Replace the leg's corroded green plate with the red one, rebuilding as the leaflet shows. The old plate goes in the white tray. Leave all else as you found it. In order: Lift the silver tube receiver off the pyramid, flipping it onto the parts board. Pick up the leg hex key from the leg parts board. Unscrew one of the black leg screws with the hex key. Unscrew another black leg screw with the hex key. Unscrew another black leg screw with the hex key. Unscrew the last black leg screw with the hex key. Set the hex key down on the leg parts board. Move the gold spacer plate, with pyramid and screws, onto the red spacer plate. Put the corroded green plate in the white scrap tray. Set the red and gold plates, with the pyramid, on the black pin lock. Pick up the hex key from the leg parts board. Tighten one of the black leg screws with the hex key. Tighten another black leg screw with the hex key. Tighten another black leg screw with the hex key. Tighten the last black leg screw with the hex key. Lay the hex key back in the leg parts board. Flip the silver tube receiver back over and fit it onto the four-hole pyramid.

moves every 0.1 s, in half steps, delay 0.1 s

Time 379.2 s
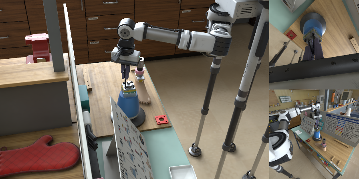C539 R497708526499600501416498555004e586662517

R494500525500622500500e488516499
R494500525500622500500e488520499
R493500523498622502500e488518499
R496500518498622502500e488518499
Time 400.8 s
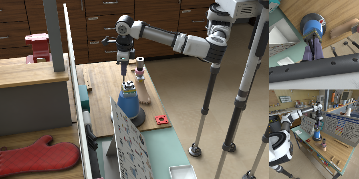C539 R495708532499600501533499594004e583668516

R500502500500626500500
R500500500500628502500e502492500
R500500500500628502500e506484501
R502498500498626502500
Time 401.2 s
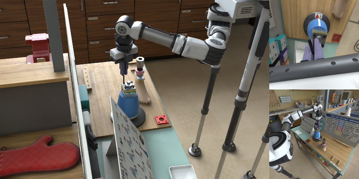C539 R495708532499600501597500524004e583668516

R500500500500626502500e500512498
R500502500500626502500
R500500500500626500500e504490501
R502502500498626500500e502486502
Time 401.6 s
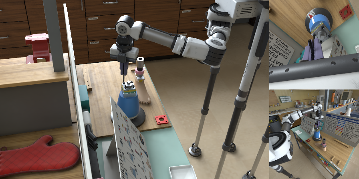C539 R496708532500600502581501442004e583670516

R500502500498620502500
R500506500500586502500e500510498
R500506500500546500500
R500508500500518500500
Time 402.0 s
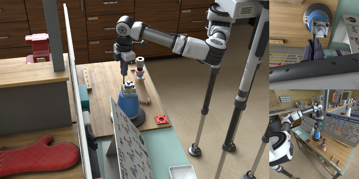C539 R496709532500600501542501409004e583669516

R500510500
R500510500
R500506500
hold
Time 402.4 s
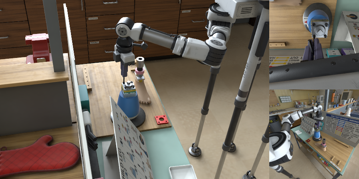C539 R496710532499600501540502409004e583670516

hold
R500504500500450500500
R500504500500402498500e500488502
R500504500502374498500e503478503
R500504500502370498500
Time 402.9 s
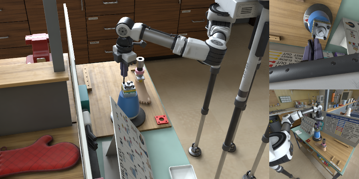C539 R496710532499600501574501432004e584668516

R500504500500370498500e503482503
R498502500500370498500
R498502500500370498500e503478505
R500502500500370500500
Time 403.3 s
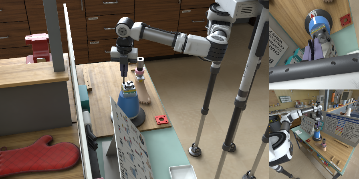C539 R496710532500600502599500514004e584665517

R500502500500372500500e505474505
R500502500502372498500e505472507
R498502498502372498500
R498502500500372498500e502474509
